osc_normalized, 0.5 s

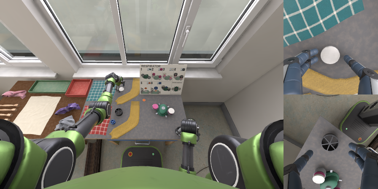R 295 -310 852, 0 0 -100, -64 77 0, 92, tips 0 -55 145, 12 54 146, -12 54 147. L 727 216 782, 0 0 -100, 86 -51 0, 65, tips 0 42 145, 12 -40 147, -12 -40 147. Base. Head 0 57. Camera 103 0 1633, 54 0 -84, 0 -100 0

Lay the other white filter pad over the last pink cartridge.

[0.000, 0.000, 0.000, 0.000, 0.000, 0.000, -0.46, 0.000, 0.000, 0.000, 0.000, 0.000, 0.000, 0.000, 0.000, 0.000, 0.003, 0.001, -0.040, 0.000, 0.000, 0.000, -0.04, 0.000, 0.000, 0.000, 0.000, 0.000, 0.000, 0.000, 0.000, 0.000, 0.000, 0.000, 0.000, 0.000, 0.000]
